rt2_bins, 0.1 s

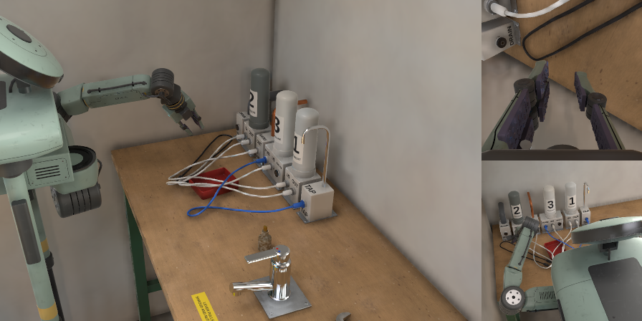R 640 307 114, 45 34 -82, -84 -15 -52, 30. Base. Camera 194 -1270 949, 31 80 -51, 93 -36 1

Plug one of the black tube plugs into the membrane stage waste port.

0 130 128 126 134 132 117 191 128 128 128
